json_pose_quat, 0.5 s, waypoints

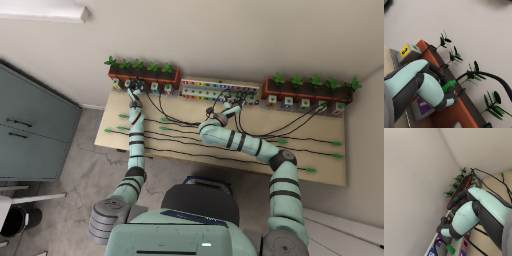R 567 -71 183, 97 10 -20, 10 -99 -1, 11, tips 14 23 91, 14 56 92, 6 36 62. L 633 408 88, 92 -38 9, -38 -92 5, 3, tips 15 -28 90, 15 -48 91, 6 -38 52. Base. Camera 195 -36 940, 25 15 -96, 18 -98 -10
{"right": {"position": [0.567, -0.071, 0.183], "rotation": [0.035, -0.775, -0.037, -0.630], "gripper": 0.011, "thumb": [0.014, 0.023, 0.091], "index": [0.014, 0.056, 0.092], "middle": [0.006, 0.036, 0.062]}, "left": {"position": [0.633, 0.408, 0.088], "rotation": [0.160, 0.666, -0.114, 0.719], "gripper": 0.003, "thumb": [0.015, -0.028, 0.090], "index": [0.015, -0.048, 0.091], "middle": [0.006, -0.038, 0.052]}, "base": [0.000, 0.000, 0.000]}

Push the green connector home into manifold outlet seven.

{"left": {"position": [0.632, 0.409, 0.077], "rotation": [0.142, 0.739, -0.127, 0.646], "gripper": 0.000, "thumb": [0.015, -0.039, 0.084], "index": [0.018, -0.036, 0.083]}}
